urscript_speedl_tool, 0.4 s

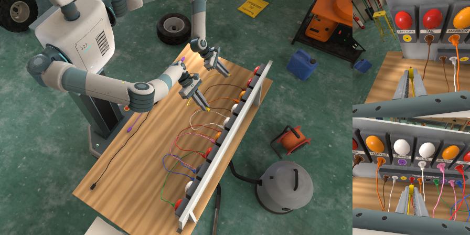R 134 1224 698, 57 70 -43, -60 -1 -80, 14. L 272 1255 939, 67 71 -21, -30 0 -95, 14. Base. Camera 1446, -2 89 46, 100 2 0

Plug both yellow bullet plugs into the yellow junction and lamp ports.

speedl(in_tool([0.027, -0.048, 0.206, 0.07, 0.00, -0.08]), a=5) # right
rq_move(255) # right
speedl(in_tool([0.124, -0.038, 0.078, -0.27, 0.00, 0.27]), a=5) # left
rq_move(255) # left
set_base([0.000, 0.000, 0.000])
